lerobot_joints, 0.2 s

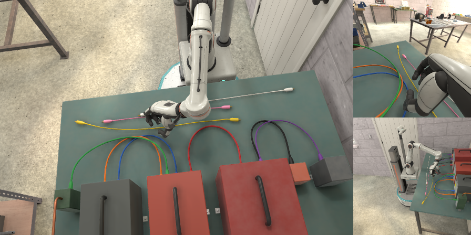R joints 12 8 104 -74 96 125, 517 -291 904, 30 -37 -88, -79 -61 -1, 19, tips 24 38 154, 25 95 157, 9 61 105, -14 57 94, -30 56 85. Torso joints 310. Base. Camera 963 -173 2021, -40 -1 -92, 13 99 -7
{"j1.pos": 11.9, "j2.pos": 8.4, "j3.pos": 103.8, "j4.pos": -74.0, "j5.pos": 95.6, "j6.pos": 124.6, "grip.pos": 14, "thumb_x.pos": 24.1, "thumb_y.pos": 38.3, "thumb_z.pos": 154.4, "index_x.pos": 24.6, "index_y.pos": 94.8, "index_z.pos": 156.7, "middle_x.pos": 9.0, "middle_y.pos": 61.4, "middle_z.pos": 105.2, "ring_x.pos": -13.9, "ring_y.pos": 57.1, "ring_z.pos": 93.9, "little_x.pos": -30.0, "little_y.pos": 55.5, "little_z.pos": 84.6, "t1.pos": 310.2, "forward.pos": 0.0, "left.pos": 0.0, "turn_left.pos": 0.0}

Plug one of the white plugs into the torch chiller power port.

{"j1.pos": 13.8, "j2.pos": 8.7, "j3.pos": 104.4, "j4.pos": -74.2, "j5.pos": 102.3, "j6.pos": 126.4, "grip.pos": 14, "thumb_x.pos": 24.3, "thumb_y.pos": 38.9, "thumb_z.pos": 154.4, "index_x.pos": 24.6, "index_y.pos": 94.8, "index_z.pos": 156.6, "middle_x.pos": 9.0, "middle_y.pos": 61.4, "middle_z.pos": 105.3, "ring_x.pos": -14.0, "ring_y.pos": 57.1, "ring_z.pos": 94.2, "little_x.pos": -29.7, "little_y.pos": 55.1, "little_z.pos": 84.2, "t1.pos": 310.2, "forward.pos": 0.0, "left.pos": 0.1, "turn_left.pos": 0.0}
